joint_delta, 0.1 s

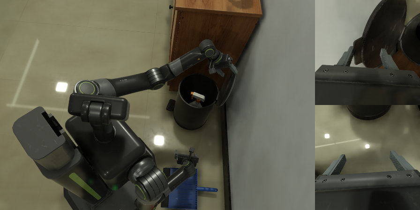R joints -9 2 94 35 -59 127, 430 -165 137, 47 45 -76, 65 -75 -4, 110. L joints 74 -3 53 -149 84 -122, 750 -58 593, 42 -55 -72, -34 64 -68, 65. Torso joints 189. Camera -46 -358 1649, 33 33 -89, 76 -65 4

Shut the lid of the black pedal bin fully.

L436523624517549515493
